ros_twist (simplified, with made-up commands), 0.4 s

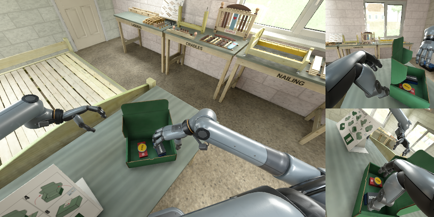R 391 -108 944, 0 19 -98, 34 92 18, 86, tips 17 -5 123, 28 98 125, 6 98 125, -17 98 121. L 560 179 997, -31 -61 -73, -67 68 -28, 60, tips 17 -9 124, 27 -85 125, 6 -85 125, -16 -85 121. Base. Head -15 48. Camera 126 -18 1505, 65 -17 -74, -26 -97 0

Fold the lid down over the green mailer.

right_twist: {linear: {x: -0.001, y: -0.002, z: 0.000}, angular: {x: 0.00, y: 0.00, z: 0.00}}
right_gripper: {position: 0.086}
right_thumb: {thumb_x: 0.000, thumb_y: 0.000, thumb_z: 0.000}
right_index: {index_x: 0.000, index_y: 0.000, index_z: 0.000}
right_middle: {middle_x: 0.000, middle_y: 0.000, middle_z: 0.000}
right_ring: {ring_x: 0.000, ring_y: 0.000, ring_z: 0.000}
left_twist: {linear: {x: 0.001, y: -0.004, z: 0.002}, angular: {x: 0.00, y: 0.00, z: 0.00}}
left_gripper: {position: 0.060}
left_thumb: {thumb_x: 0.000, thumb_y: 0.000, thumb_z: 0.000}
left_index: {index_x: 0.000, index_y: 0.000, index_z: 0.000}
left_middle: {middle_x: 0.000, middle_y: 0.000, middle_z: 0.000}
left_ring: {ring_x: 0.000, ring_y: 0.000, ring_z: 0.000}
cmd_vel: {linear: {x: 0.000, y: 0.000}, angular: {z: -0.347}}
head: {pan: 0.00, tilt: 0.00}
